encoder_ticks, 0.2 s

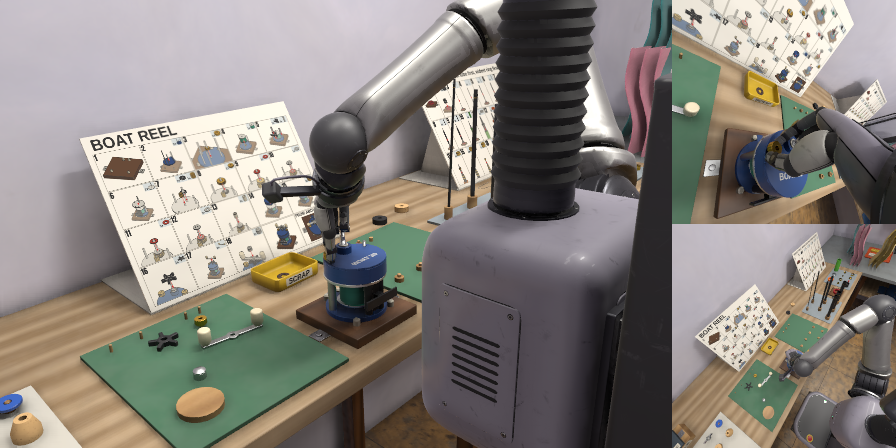R joints 156 27 44 133 -82 -72 122, 397 -93 110, 0 0 -100, 78 -62 0, 6, tips 13 27 104, 14 52 105, 5 38 53, -8 36 46. Torso joints 597. Base. Camera -158 409 429, 69 -64 -35, -69 -72 -5
3823,2354,2551,3558,1116,1231,3437,6,13,27,104,14,52,105,5,38,53,-8,36,46,597,0,0,2048

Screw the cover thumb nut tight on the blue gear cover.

3821,2348,2553,3553,1124,1226,3445,0,15,36,101,15,40,101,5,38,53,-8,36,46,597,0,0,2048
